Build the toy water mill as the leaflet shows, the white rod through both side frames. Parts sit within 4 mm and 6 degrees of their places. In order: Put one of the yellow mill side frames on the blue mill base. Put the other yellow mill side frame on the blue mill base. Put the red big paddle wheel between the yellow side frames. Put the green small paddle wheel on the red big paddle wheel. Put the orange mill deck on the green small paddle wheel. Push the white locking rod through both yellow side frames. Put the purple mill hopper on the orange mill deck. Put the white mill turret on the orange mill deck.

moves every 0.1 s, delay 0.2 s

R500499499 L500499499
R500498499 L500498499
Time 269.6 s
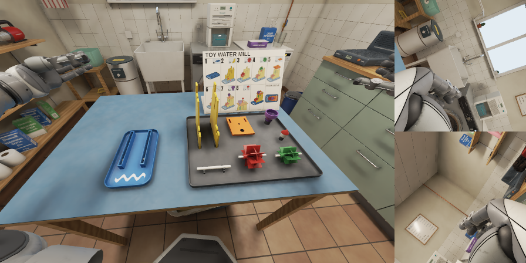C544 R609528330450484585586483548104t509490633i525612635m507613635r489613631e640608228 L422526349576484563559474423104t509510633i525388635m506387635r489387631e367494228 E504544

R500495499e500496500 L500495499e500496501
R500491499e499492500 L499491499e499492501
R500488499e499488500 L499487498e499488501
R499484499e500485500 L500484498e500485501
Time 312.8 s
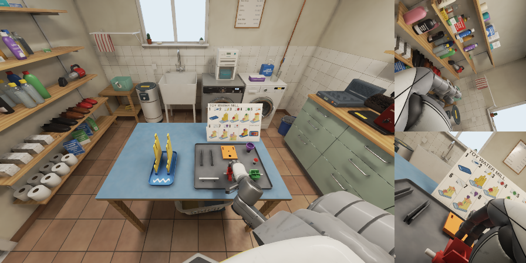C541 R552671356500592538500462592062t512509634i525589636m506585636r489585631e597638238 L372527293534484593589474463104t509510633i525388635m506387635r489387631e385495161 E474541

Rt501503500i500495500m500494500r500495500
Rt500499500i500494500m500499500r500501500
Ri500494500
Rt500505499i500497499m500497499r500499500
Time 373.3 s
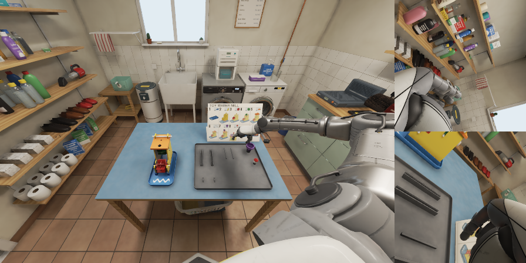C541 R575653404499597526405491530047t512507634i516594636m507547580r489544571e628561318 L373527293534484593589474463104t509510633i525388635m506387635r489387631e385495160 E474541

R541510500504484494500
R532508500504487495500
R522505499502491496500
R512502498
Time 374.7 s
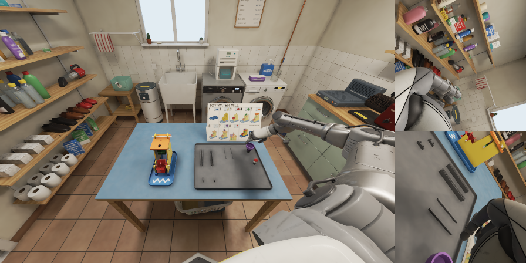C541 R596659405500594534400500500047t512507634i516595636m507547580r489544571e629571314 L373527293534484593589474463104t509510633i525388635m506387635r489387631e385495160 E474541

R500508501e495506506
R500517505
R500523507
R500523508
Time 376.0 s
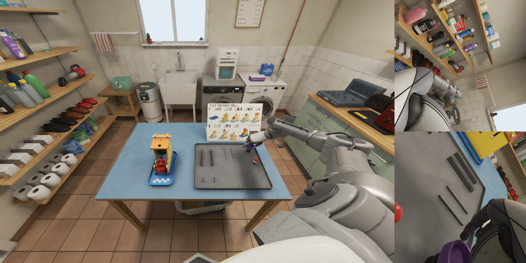C541 R596672410500594534400500500047t512507634i516594636m507547580r489544571e621583319 L373527293534484593589474463104t509510633i525388635m506387635r489387631e385495160 E474541

Rt501504500i500496500
Rt500504500i500496500
Ri500496500
Rt500503500i500495500
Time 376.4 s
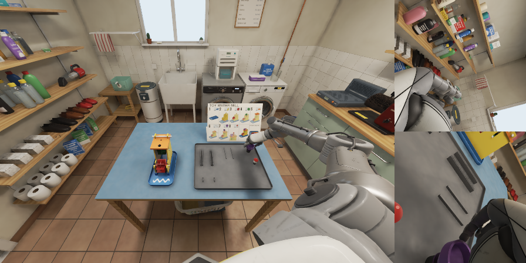C541 R596672410500594534400500500040t512512634i516590636m507547580r489544571e621583319 L373527293534484593589474463104t509510633i525388635m506387635r489387631e385495160 E474541

Ri500495500
Ri500495500
Rt499499500i500498500
Rt500504500i501495499m500500499r500500499
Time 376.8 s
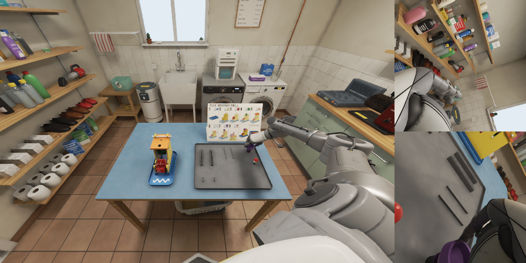C541 R596672410500594534400500500035t513515634i516585636m507547580r489544571e621583319 L373527293534484593589474463104t509510633i525388635m506387635r489387631e385495160 E474541

Rt500510500i501491499m500500496r500500497
R500497499t500512499i501490499
R500490499t501513499i501489499m500500496r500500497
R500481499t501512498i501488498m500500497r500500497
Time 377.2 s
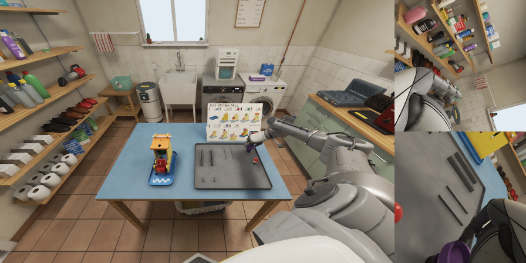C541 R596672410500594534400500500033t513515634i516583635m507547577r489544569e621583319 L373527293534484593589474463104t509510633i525388635m506387635r489387631e385495160 E474541

R498471498t501512498m500500497r500500497
R494466497t501512498m500500497r500500497e510475498
R482466494t501512499m500500497r500501497e510472498
R468469491t501512499m500500497r500501497e508473499
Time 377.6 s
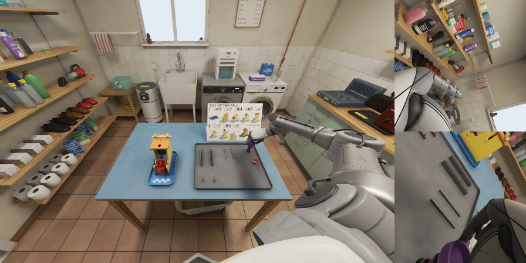C541 R596664409500594535400500500033t513516634i516582635m507547573r489544565e624578318 L373527293534484593589474463104t509510633i525388635m506387635r489387631e385495160 E474541

R457475488t501512499m500500497r500501497
R452478487t501512499m500501498
R449481486t501512499m500501498r500501498
R449481486t501513499m500501499
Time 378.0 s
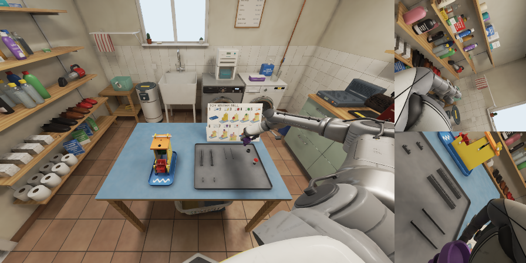C541 R582652406501594534400501500033t513516634i516582635m507547569r489545562e628566317 L373527293534484593589474463104t509510633i525388635m506387635r489387631e385495160 E474541

R449481487t501513499m500501499r500501499
R450481487t501512499e493491510
R449481486e491494512
R449481486
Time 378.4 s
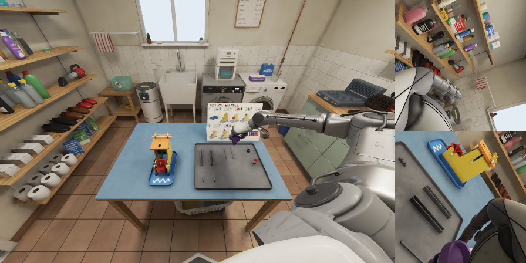C541 R563645402501594534400501500033t513516634i516582635m507548568r489546560e628560319 L373527293534484593589474463104t509510633i525388635m506387635r489387631e385495160 E474541

R450481486
R450481486
R450481487
R450481487
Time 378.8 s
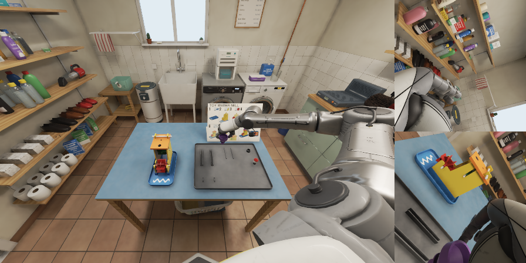C541 R539637396501594534400501500034t513516634i516582635m507549568r489546560e624559323 L373527293534484593589474463104t509510633i525388635m506387635r489387631e386495160 E474541

R450481487
R449481486
R450481486500499501500
R450481486
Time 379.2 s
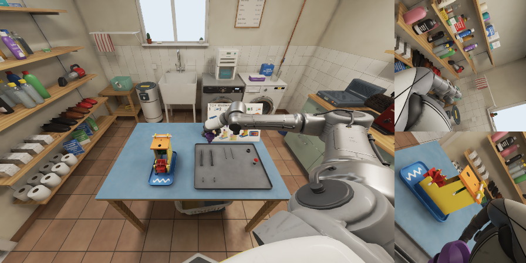C541 R517629391501594534400501500034t513516634i516582635m507549568r489546560e617566329 L373527293534484593589474463104t509510633i525388635m506387635r489387631e386495160 E474541

R450481487
R450482487
R450482487501500501500
R450483487
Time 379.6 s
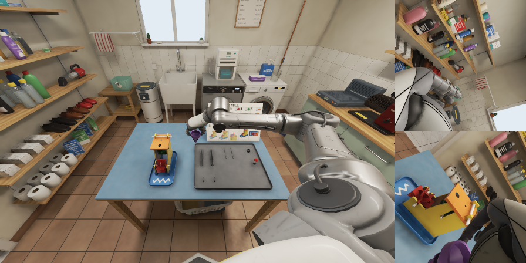C541 R496621385500594534400500499034t513516634i516582635m507549568r489546560e605572338 L373527293534484593589474463104t509510633i525388635m506387635r489387631e386495160 E474541

R449486489
R448489492
R447494494
R447498496
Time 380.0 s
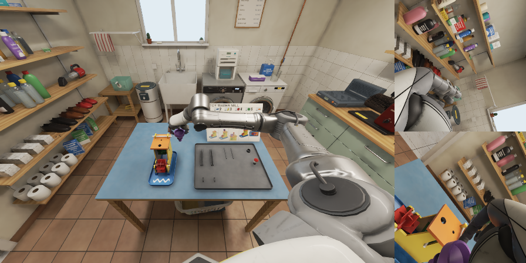C541 R474615381500594534400500500034t513516634i516582635m507549568r489546560e587577347 L373527292534484593589474463104t509510633i525388635m506387635r489387631e386495160 E474541

R449502498
R455505499
R472512499
R490516499
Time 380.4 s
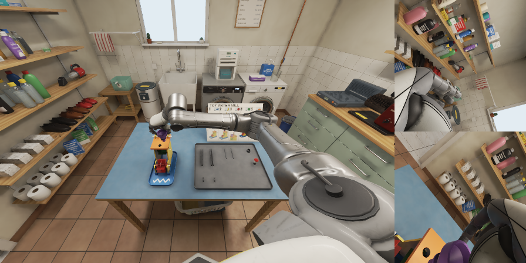C541 R452615380500594534400500499034t513516634i516582635m507549568r489546560e565581352 L373527292534484593589474463104t509510633i525388635m506387635r489387631e386495160 E474541

R501512500
hold
hold
R501499499
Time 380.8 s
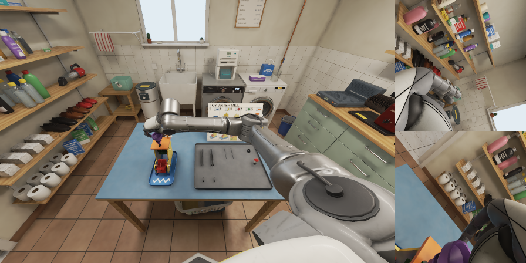C541 R447621380500594535400500500034t513516634i516582635m507549568r489546560e558585351 L373527292534484593589474463104t509510633i525388635m506387635r489387631e387495160 E474541

hold
hold
R503499499
hold
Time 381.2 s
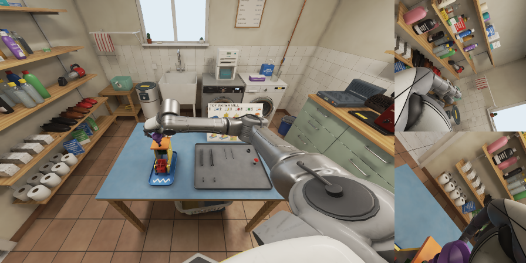C541 R447621380499594535400500499034t513516634i516582635m507549568r489546560e558585351 L373527292534484593589474463104t509510633i525388635m506387635r489387631e386495160 E474541

hold
R502499500
hold
hold
R501505499500500499500
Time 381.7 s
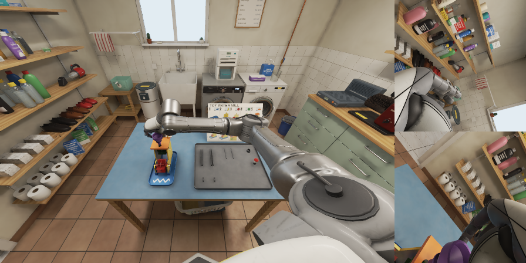C541 R447621380499594535400499499034t513516634i516582635m507549568r489546560e558585351 L373527292534484593589474463104t509510633i525388635m506387635r489387631e386495160 E474541

R500509499
R501510499
R501507500500501500500
R502505500
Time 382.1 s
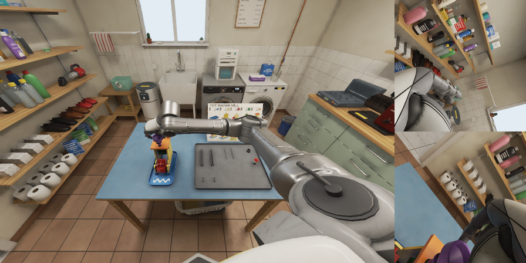C541 R447623380500594535400501499034t513516634i516582635m507549568r489546560e558586351 L373527292534484593589474463104t509510633i525388635m506387635r489387631e386495160 E474541

R502504499500500500500
R502503499
hold
hold
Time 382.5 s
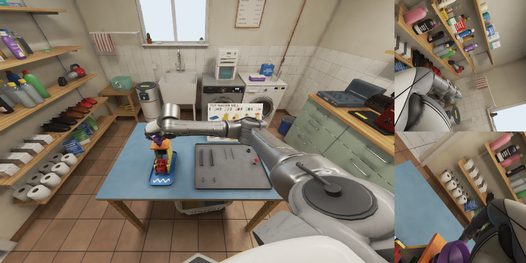C541 R447626380501594535400501500034t513516634i516582635m507549568r489546560e558587350 L373527292534484593589474463104t509510633i525388635m506387635r489387631e386495160 E474541

hold
R501503499
R501508499
R502509499
R502507500
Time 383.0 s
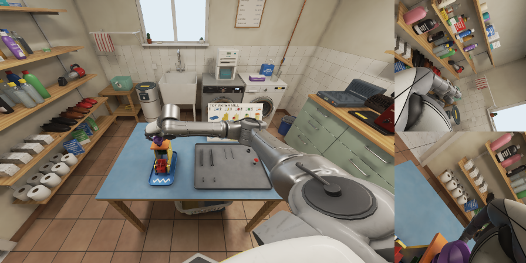C541 R447627380501594535400501500034t513516634i516582635m507549568r489546560e558588350 L373527292534484593589474463104t509510633i525388635m506387635r489387631e386495160 E474541

hold
hold
hold
R501500499t502509499i501492499
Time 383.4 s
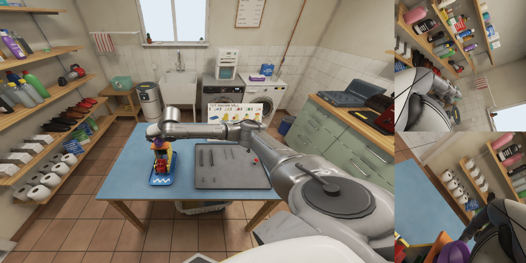C541 R447630380501594535400501500034t513516634i516582635m507549568r489546560e558590349 L373527292534484593589474463104t509510633i525388635m506387635r489387631e386495160 E474541

Rt500503500i500497500
Rt500499500i500501500
hold
Rt500499500i500501500
hold
Rt499497500i500503500
Rt499494500i500508500m500499504r500499503
Rt499493500i500510500m500499506r500499506
Rt499496500i500507500m500500506r500499507
Rm500500507r500499506
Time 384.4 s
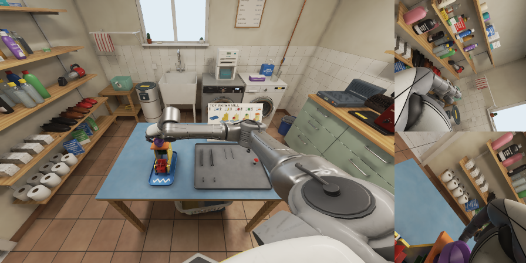C541 R447630380501594535400501500041t512511634i516588635m507548569r489546561e558590349 L373527292534484593589474463104t509510633i525388635m506387635r489387631e386495160 E474541

Rm500500506r500499505
Rm500499505r500499504
hold
hold
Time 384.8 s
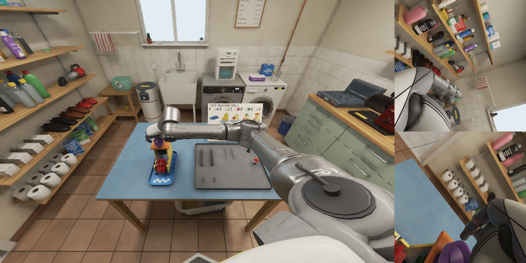C541 R447630380501594535400501500048t511507634i516595635m507547578r489544569e558590349 L373527292534484593589474463104t509510633i525388635m506387635r489387631e386495160 E474541

R502489497e500491504
R502479495
R503470493
R508469491
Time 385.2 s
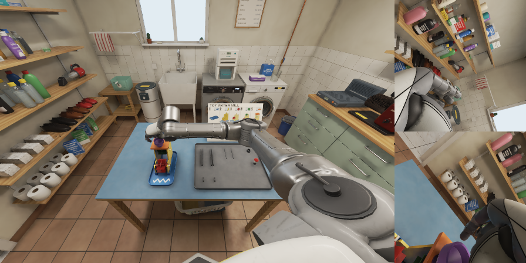C541 R447627379501594535400501500048t511507634i516595635m507547580r489544571e558589350 L373527292534484593589474463104t509510633i525388635m506387635r489387631e386495160 E474541

R525480493
R543496497
R553509499499500500500
R556514500
